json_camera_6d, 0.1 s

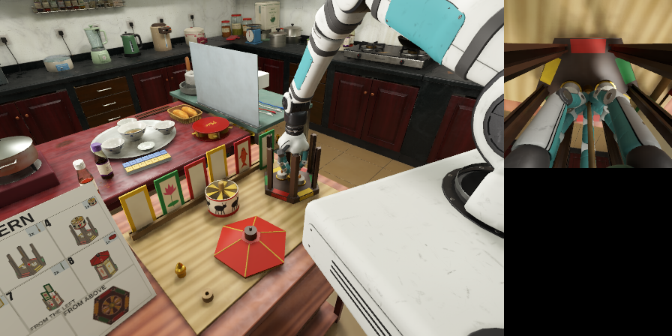R 141 4 987, 2 82 57, -9 -56 82, 7, tips 0 -11 145, 12 -3 146, 7 10 146, -6 9 146, -10 -2 146. Base. Camera 642, -3 -83 -56
{"arm": {"position": [0.141, 0.004, 0.987], "rotation": [-0.996, 0.067, -0.062, -0.089, -0.562, 0.822], "gripper": 0.007, "thumb": [0.000, -0.011, 0.145], "index": [0.012, -0.003, 0.146], "middle": [0.007, 0.010, 0.146], "ring": [-0.006, 0.009, 0.146], "little": [-0.010, -0.002, 0.146]}, "base": [0.000, 0.000, 0.000]}

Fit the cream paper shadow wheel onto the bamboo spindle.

{"arm": {"position": [0.142, 0.012, 0.991], "rotation": [-0.996, 0.067, -0.062, -0.089, -0.561, 0.823], "gripper": 0.022, "thumb": [0.000, 0.012, 0.128], "index": [-0.021, 0.007, 0.117], "middle": [-0.012, -0.016, 0.120], "ring": [0.014, -0.019, 0.117], "little": [0.021, 0.008, 0.119]}, "base": [0.000, 0.000, 0.000]}
